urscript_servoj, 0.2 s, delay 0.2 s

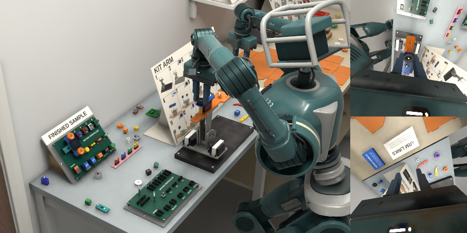R joints 93 97 -63 125 -72 115 -25, 271 -411 959, 0 0 -100, -84 55 0, 40. L joints 152 19 -117 103 -34 81 133, 336 46 1049, 0 0 -100, 93 -37 0, 25. Torso joints 252. Base. Camera 60 1492 1935, 20 -81 -54, -97 -24 0
servoj([1.6267, 1.6849, -1.0946, 2.1792, -1.2536, 2.0006, -0.4280]) # right
rq_move(162) # right
servoj([2.6517, 0.3257, -2.0405, 1.8013, -0.5913, 1.4183, 2.3253]) # left
rq_move(198) # left
set_torso([0.252])
set_base([0.000, 0.000, 0.0000])

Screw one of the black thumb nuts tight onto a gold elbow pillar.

servoj([2.5123, 0.3805, -1.8749, 1.8031, -0.7159, 1.5052, 1.7694]) # left
rq_move(223) # left
set_base([0.000, 0.000, -0.0002])
